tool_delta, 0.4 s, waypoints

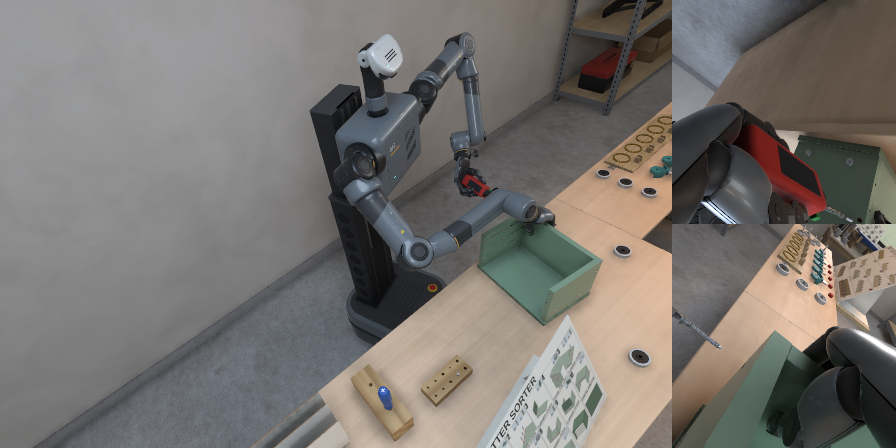R 467 1071 920, 2 100 1, 88 -2 47, 9, tips 16 34 123, 25 60 125, 6 60 124, -14 60 121. L 341 1047 1149, 46 1 -89, 68 -65 35, 36, tips 17 -22 123, 26 -72 125, 6 -76 125, -14 -66 121. Base. Camera 1187, -14 69 71, 98 20 0

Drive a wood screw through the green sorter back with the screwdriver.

R500498515502501500491t508544473i498472486m500485493r501493498 L511496519498499500485t505457482i497533487m500519494 B500500500
